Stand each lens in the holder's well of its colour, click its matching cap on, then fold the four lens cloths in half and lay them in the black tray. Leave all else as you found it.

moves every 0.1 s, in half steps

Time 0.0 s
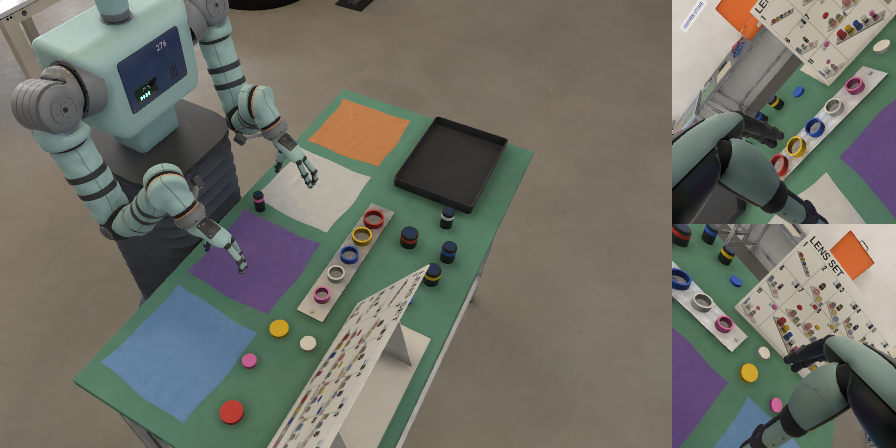C549 R440723419500600500587500450080t513490603i518589604m503590605e373730451 L474723481500600500413500550081t513510603i518411604m503411605e434727545

R499496502 L499498502
R499502502e492504485 L499502502e513504506
R499516502e476514457 L499516502e533514514
R499532502e471526441 L499532502e536530513
R499544502e472534444 L499544502e521544508
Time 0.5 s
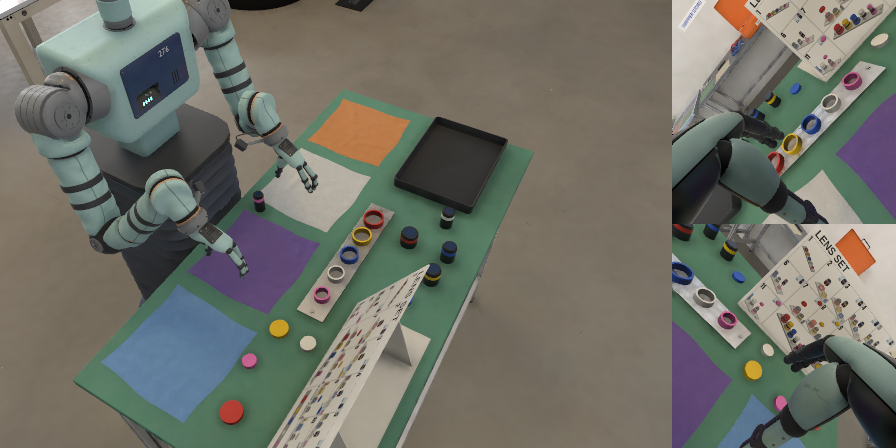C549 R440728419500600500587500450080t513490603i518589604m503590605e368733443 L474729481500600500413500550081t513510603i518411604m503411605e439730547

R500552500e480542468 L500552500e508548506
R497548501e494544490 L499546502e502548501
R496538503500500500500e504546497 L498538504e499546493
R498536504e507546499 L498538504e499546493
R499536502e507546499 L499538502e499546493
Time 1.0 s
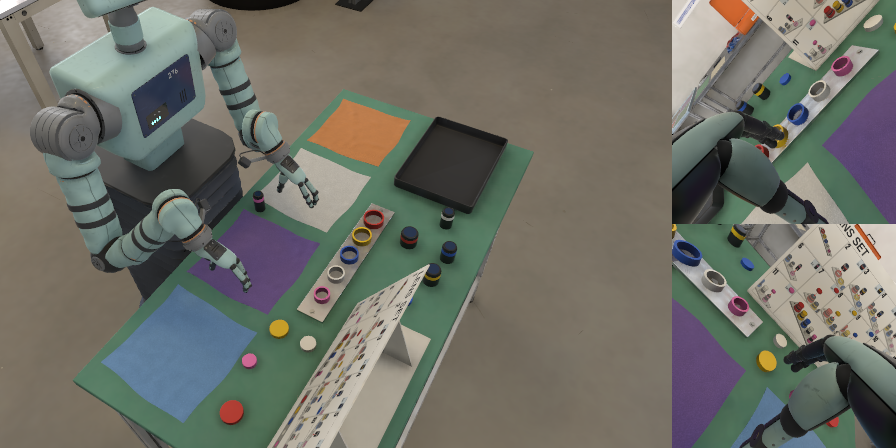C549 R440742419499600500587501450080t513490603i518589604m503590605e366745439 L474742481500600500413500550081t513510603i518411604m503411605e440744548

R499536502e509546500 L499536502e500546491
R499532502e513546500 L499530502e512544493
R499520502e520542501 L497518501e515538487
R499504502e515522501 Le507520490
hold
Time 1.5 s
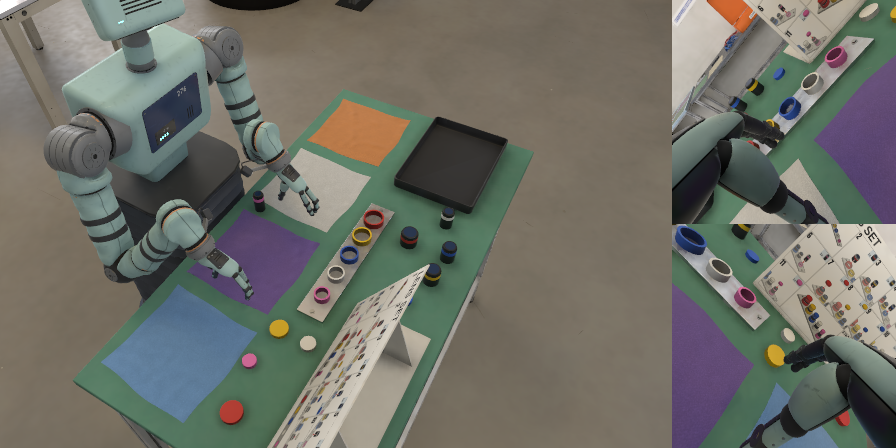C549 R440748419500600500587500450080t513490603i518589604m503590605e370756439 L474748481500600500413500550081t513510603i518411604m503411605e442755545

R498494504
hold
hold
hold
Re480490464
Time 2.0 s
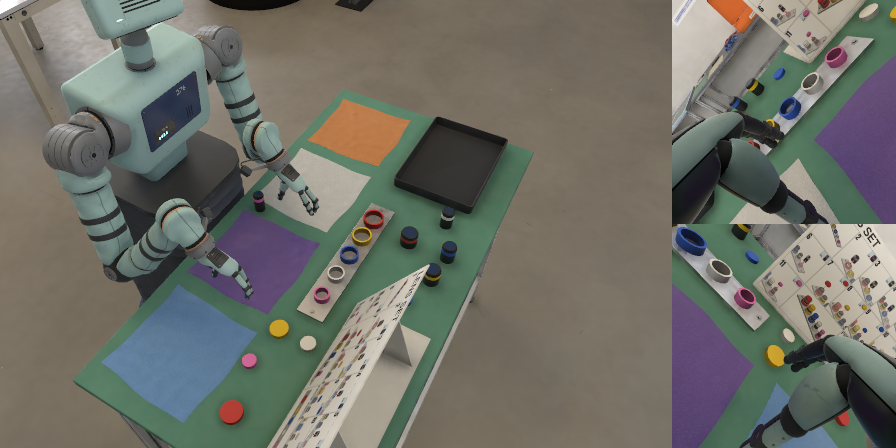C549 R440748419500600500587500450080t513490603i518589604m503590605e370756439 L474748481500600500413500550081t513510603i518411604m503411605e442754545

Re464478432
Re462468419
R497498501501500498500e464460418
Re468454420
Re474450430
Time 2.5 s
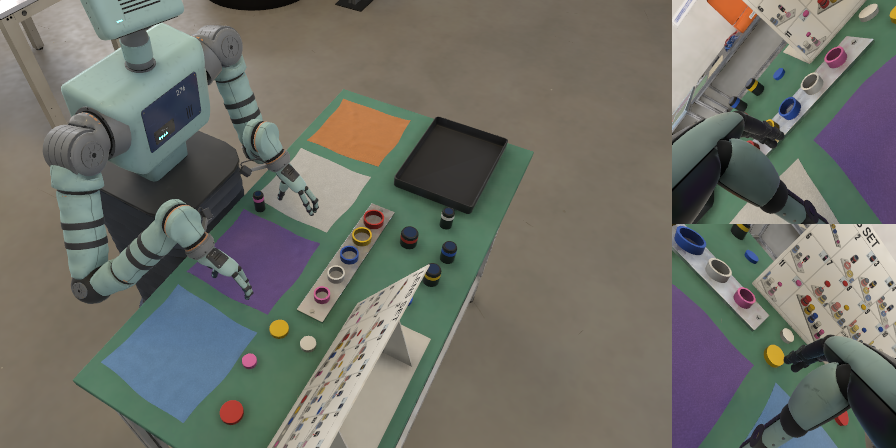C549 R440748419500600500586500450080t513490603i518589604m503590605e361747418 L474748481500600500413500550081t513510603i518411604m503411605e442754545

hold
hold
Re498496495
hold
hold
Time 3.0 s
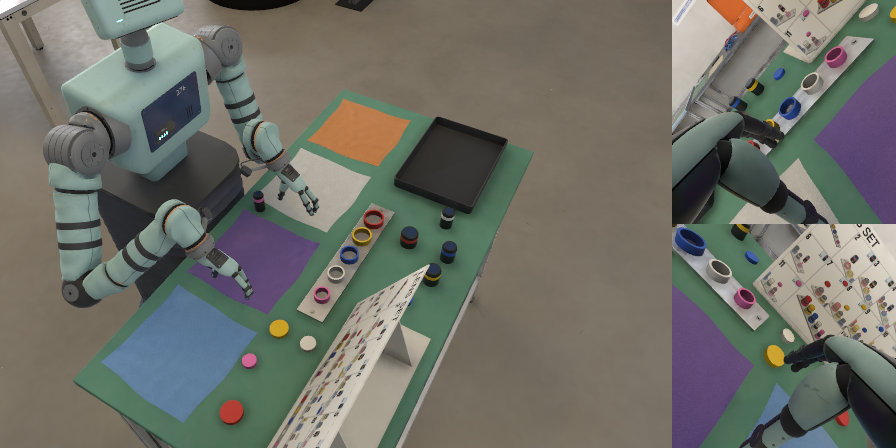C549 R440748419500600500587500450080t513490603i518589604m503590605e359742413 L474748481500600500413500550081t513510603i518411604m503411605e442754545

R499496506500498500500 L504498502
R500496513500496500500t500501500 L511498501t500499500i500501500
R501496525500492500500t500505501i500497501m500498500 L521498499m500501500
R500494536500488500500t500502501i500498501 L532498498500502500500t500499500m500501500
R501494547500484500500m500497500 L545500495e563482517
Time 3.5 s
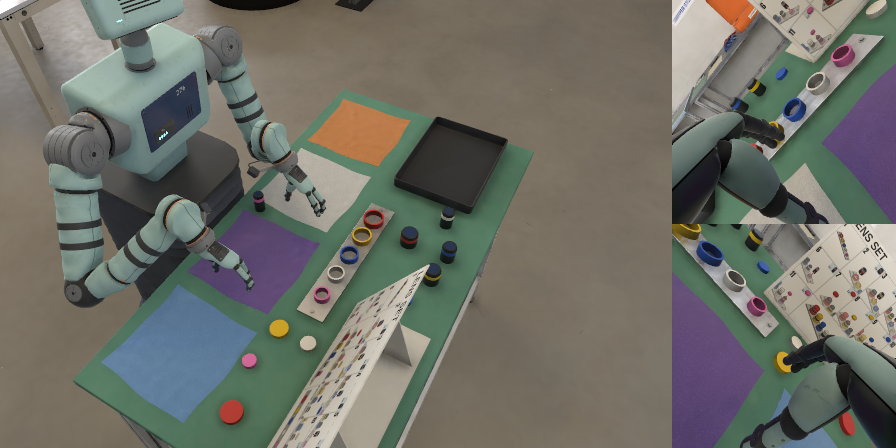C549 R440747425500600500590500456080t513493604i518587605m503588605e360743413 L480748480500600501414499551081t513509603i518412604m503411605e445753545

R503494557500482500500t500501500i500497500 L554500493498502499500t500499501i500501501m500502500e590468530
R503492566500478500500t500505501i500498500m500499500 L564500491498502499500e592460531
R503492572500476500500t500511502i500496501m500498500 L571498492498504499500t500498501i500502501m500503500e575462523
R502492574500474500500t500502500i500500499m500496500 L571498490e559466515
R504492575500474500500t500507501i500501500m500497500e535536557 L570498489497502501500t500498500i500502500m500502500
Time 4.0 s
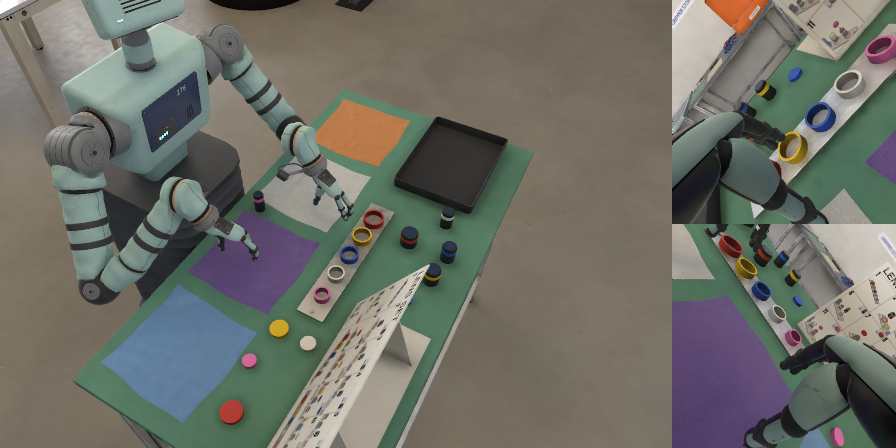C549 R441746443500600499597499477071t513499605i517580607m503584605e366745416 L498749477500600500415500553081t513507604i518414605m503414605e466744552

R504494569500476500500t500498499i500505498e539580661 L565498489499504502500t500494501i500504501m500502500
R503496562500480500500i500503498m500497500e540582733 L559500493t500499500i500501500m500501500
R502496561500482500500t500499499i500501499m500496500e533540703 L558500495498502499500t500496501i500502500m500502500
R503496568499480502500i500501499m500496500e518508600 L564498491499502497500t500501500i500500499
R505496571500478500500t500503500i500502499m500496500e510498507 L569498487499504497500t500499500i500499500m500501500
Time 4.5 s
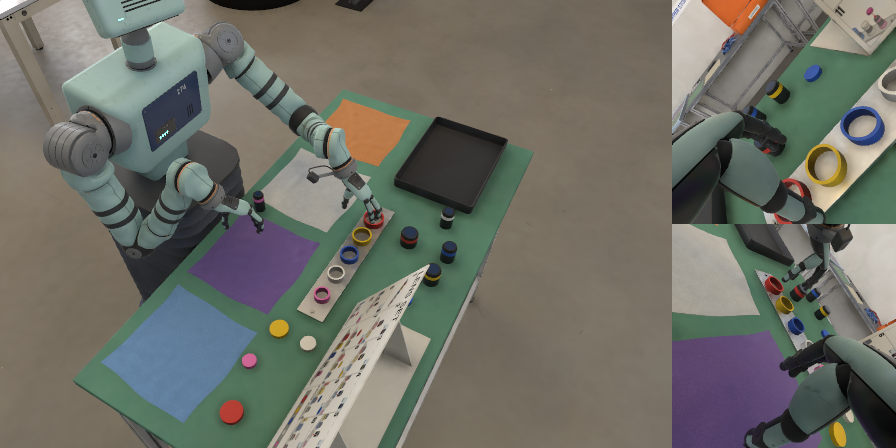C549 R442745462500600500600500497068t513499604i517579607m504580605e373758459 L516749475499600501416499555075t513504605i518417605m503416605e476736552

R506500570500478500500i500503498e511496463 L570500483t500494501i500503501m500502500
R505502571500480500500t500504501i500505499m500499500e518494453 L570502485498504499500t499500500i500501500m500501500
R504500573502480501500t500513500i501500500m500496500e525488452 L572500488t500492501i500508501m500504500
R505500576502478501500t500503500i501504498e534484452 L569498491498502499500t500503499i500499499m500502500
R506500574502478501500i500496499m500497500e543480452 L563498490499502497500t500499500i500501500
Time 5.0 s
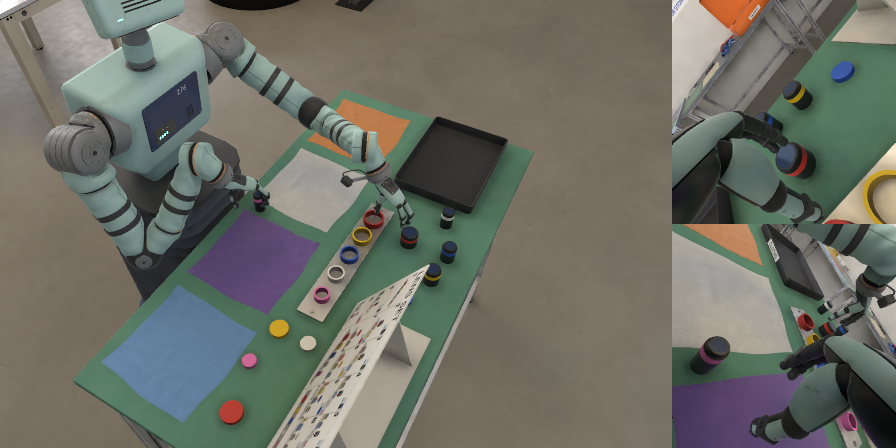C549 R444746482500600499598500518058t513507605i518580606m504575605e380756449 L536750471499600500418499557068t513500605i518420606m504419605e483726548

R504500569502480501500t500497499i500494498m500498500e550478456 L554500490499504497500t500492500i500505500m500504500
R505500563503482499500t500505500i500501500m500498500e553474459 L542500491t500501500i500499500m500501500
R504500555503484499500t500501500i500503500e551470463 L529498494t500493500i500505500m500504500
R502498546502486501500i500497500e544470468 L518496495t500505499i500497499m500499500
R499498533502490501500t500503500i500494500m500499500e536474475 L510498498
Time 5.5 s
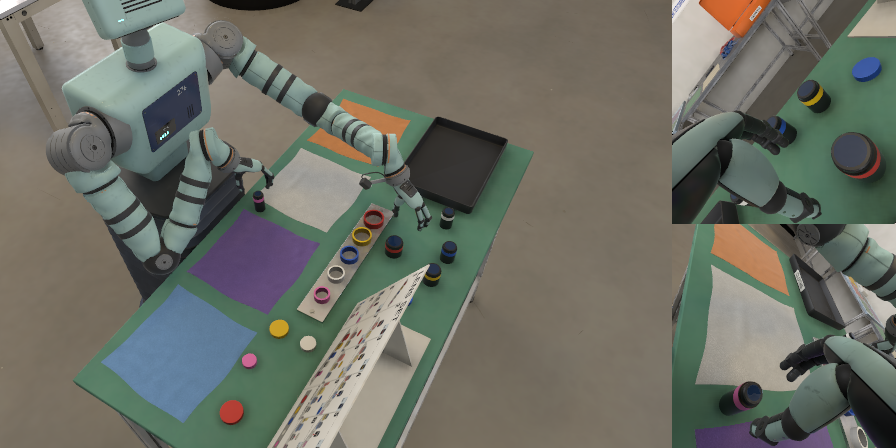C549 R445746497501600499595500532055t513507605i518577606m504573605e394749440 L546750470500600500419500559062t513497605i518423606m504422605e486720544

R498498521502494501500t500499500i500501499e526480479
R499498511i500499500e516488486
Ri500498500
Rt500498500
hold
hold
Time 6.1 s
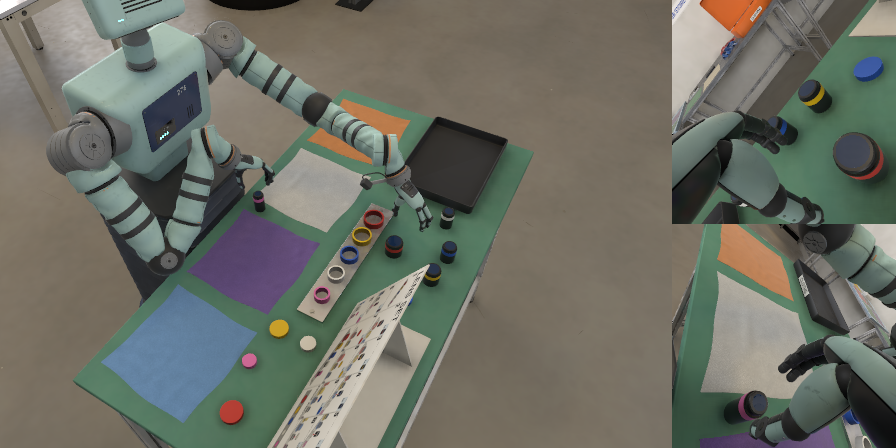C549 R445746499500600499594500534054t513506605i518573606m504573605e397746438 L546750470500600500419500559068t513501605i518420605m504421605e486719544

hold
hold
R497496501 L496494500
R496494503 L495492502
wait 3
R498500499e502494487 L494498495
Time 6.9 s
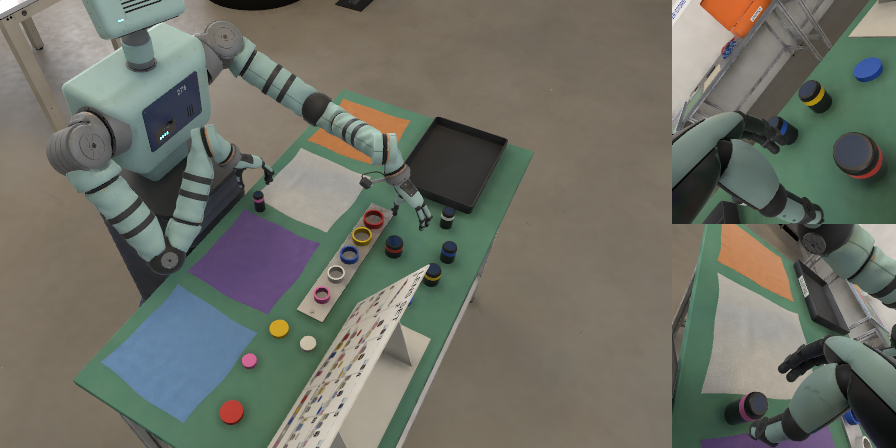C549 R445746499500600500594500534054t513506605i518573606m504573605e398746438 L546750470500600500419500559068t513501605i518420605m504421605e486719544

R499502497t500501500i500499500m500499500e503490479 L489498490
R499508497t500504500e500494482 L483500485
R501512498t500501500 L477502480
R501516498t500504500i500499500m500498500 L472504475
R501520498503498499500t500509500i500494500m500496500 L468506474500502500500i500501500
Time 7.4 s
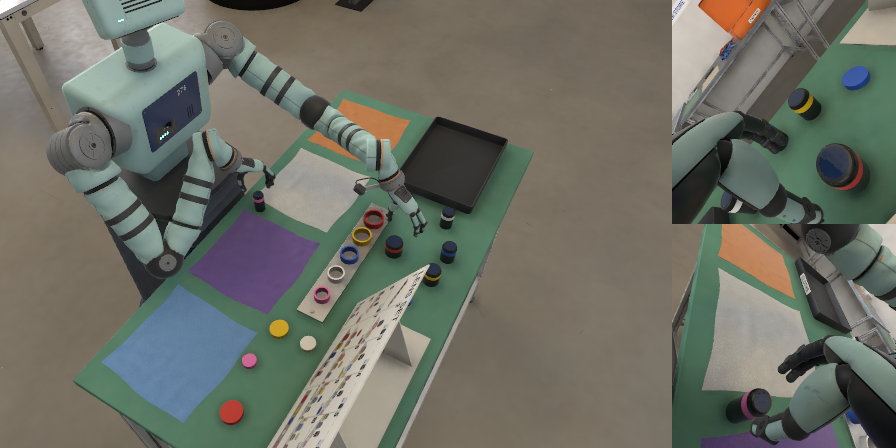C549 R446749499500600499594500534051t513508605i518572606m504572605e397745435 L542751465500600500419500559068t513501605i518420605m504421605e485721541

R501522498t500499500i500501500m500499500 L470508474
R498522499500500500500t500505500i500497500m500497500 L477512480t500499500i500502500m500501500
R497522501t500496500i500500499m499500500 L484516488t500496500i500504500m500502500
R499520502t500499500m500499500 L491520496t500499500i500502500
R500518500i500499500 L496522498t500497500i500504500m500502500
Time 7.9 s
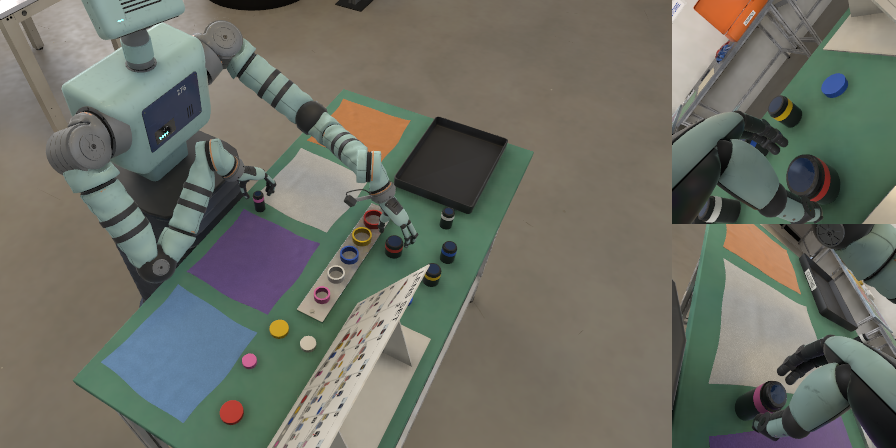C549 R446756499500600500594500535045t513511605i518569605m503569605e393746432 L537756460500600500419500559063t513498605i518423605m504422605e482723538

R498516499 L497524501t500490500i500508500m500505500
R497510501 L497522501t500499500i500502500m500501500
R496504503 L497518501t500494500i500503500m500503500
R497500501 L497512501t500504499i500496500m500499500
L497506501
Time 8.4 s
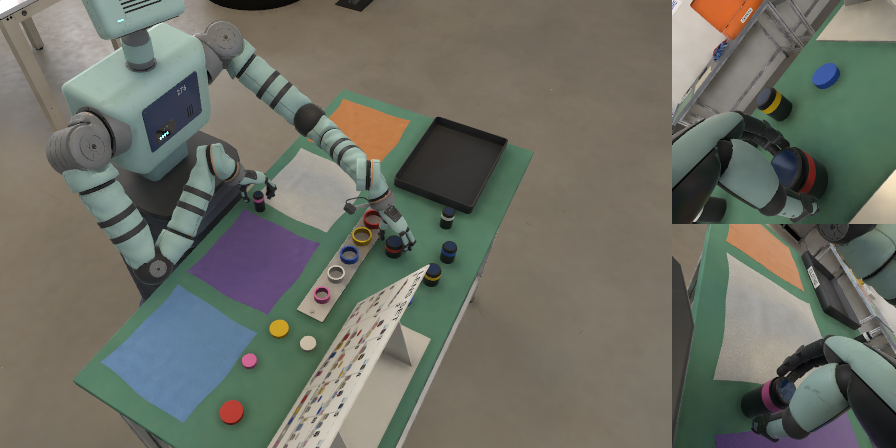C549 R446759499500600500594500535046t513510605i518569606m504569605e392747432 L537762460500600500419500559054t513493605i518428605m504425605e481724538

Lt500504500m500499500
hold
hold
hold
R499498502t500502500i500497500m500497500 L501496503t500498500i500503500m500503500
Rt500504500m500498500 L504496502t500497500m500501500
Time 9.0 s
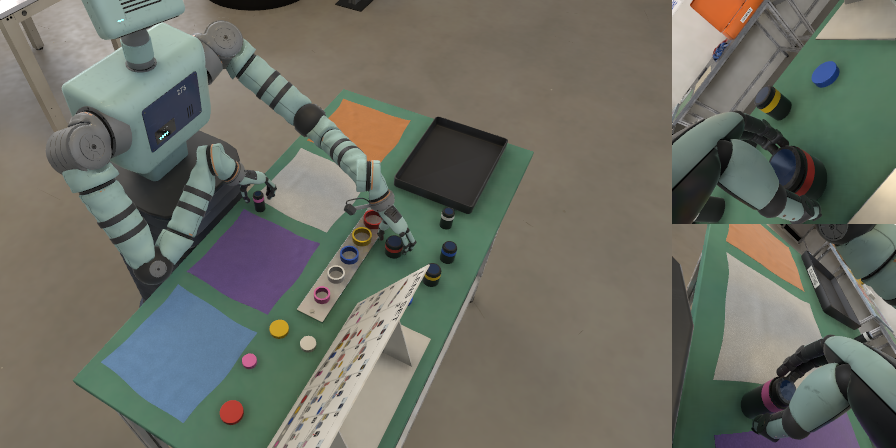C549 R446759499500600500594500535044t513511605i518567606m504568605e392747432 L537762460500600500419500559059t513497605i518426605m504425605e481724538

Rt501514498i500491499m500495499 Lt500487500i500510500m500504500
R500498500t500504500i500496500m500496500 Lt500497500i500505500m500504500
Rt500504500i500495500m500495500 Lt500497500i500505500m500505500
Rt499502500i500496500m500496500 Lt500497499i500505500m500505500
Ri500495500m500495500 Lt500497500m500505500
